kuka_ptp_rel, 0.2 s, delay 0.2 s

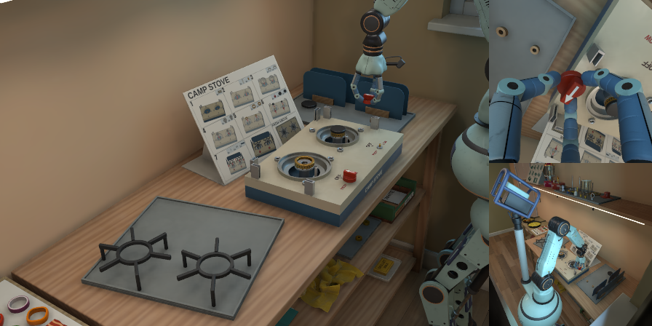R joints -5 14 125 -1 35 -84, 378 35 987, 1 0 -100, 0 100 0, 29, tips 0 -22 146, 20 12 146, -19 11 146. Torso joints 309. Base. Camera -269 1634 1714, 51 -71 -49, -82 -57 -4

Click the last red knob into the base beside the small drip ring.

PTP_REL {A1 -6.74, A2 -0.84, A3 3.21, A4 -1.52, A5 -2.09, A6 7.70}
GRIP(14.3)
SET_index({index_x 0.6, index_y -1.1, index_z -0.1})
SET_middle({middle_x -1.5, middle_y 0.2, middle_z 1.2})
